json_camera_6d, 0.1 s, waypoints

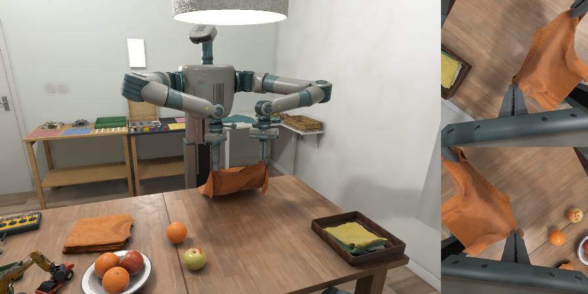R -16 96 1232, 3 98 22, -46 21 -87, 2. L 208 74 1299, 3 97 22, -89 -8 45, 3. Base. Camera 712, 0 -95 -32
{"right": {"position": [-0.016, 0.096, 1.232], "rotation": [0.889, 0.076, -0.452, -0.457, 0.206, -0.865], "gripper": 0.002}, "left": {"position": [0.208, 0.074, 1.299], "rotation": [-0.459, 0.210, -0.863, -0.888, -0.081, 0.453], "gripper": 0.003}, "base": [0.000, 0.000, 0.000]}

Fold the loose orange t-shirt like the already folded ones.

{"right": {"position": [-0.006, 0.142, 1.212], "rotation": [0.892, 0.075, -0.446, -0.452, 0.206, -0.868], "gripper": 0.000}, "left": {"position": [0.219, 0.121, 1.279], "rotation": [-0.451, 0.215, -0.866, -0.892, -0.074, 0.446], "gripper": 0.003}, "base": [0.000, 0.000, 0.000]}
